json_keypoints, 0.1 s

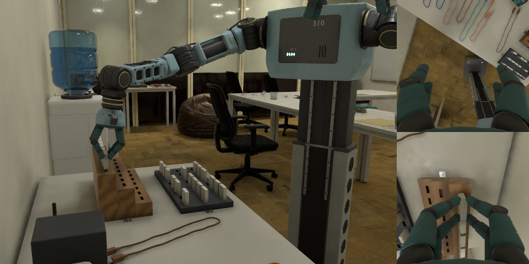R 628 -374 197, 15 -8 -99, 85 -50 17, 6, tips 19 -10 131, 19 12 131, -19 11 130, -19 -11 131. L 503 233 562, 0 0 -100, 0 -100 0, 112, tips 19 66 131, 19 -66 131, -19 -66 131, -19 66 131. Base. Camera 1219 461 468, -76 -62 -20, -64 77 1
{"right": {"points": [610.1, -364.1, 315.8, 616.5, -367.1, 195.3, 638.9, -380.2, 199.7], "thumb": [18.7, -10.3, 130.7], "index": [18.6, 12.2, 130.8], "middle": [-18.6, 11.4, 130.5], "ring": [-18.6, -11.2, 130.8]}, "left": {"points": [503.3, 232.8, 681.7, 503.0, 167.0, 561.7, 503.0, 298.7, 561.7], "thumb": [18.6, 66.1, 131.0], "index": [18.6, -66.1, 131.0], "middle": [-18.6, -66.1, 131.0], "ring": [-18.6, 66.1, 131.0]}, "base": [0.0, 0.0, 0.000]}

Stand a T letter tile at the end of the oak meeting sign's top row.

{"right": {"points": [610.4, -364.4, 307.8, 619.6, -368.9, 187.8, 636.6, -378.9, 191.1], "thumb": [18.7, 3.9, 124.2], "index": [18.6, -10.3, 119.6], "middle": [-18.6, -10.0, 119.5], "ring": [-18.6, 10.0, 120.3]}, "left": {"points": [503.7, 232.8, 681.6, 503.3, 167.0, 561.6, 503.3, 298.7, 561.6]}, "base": [0.1, 0.0, 0.000]}
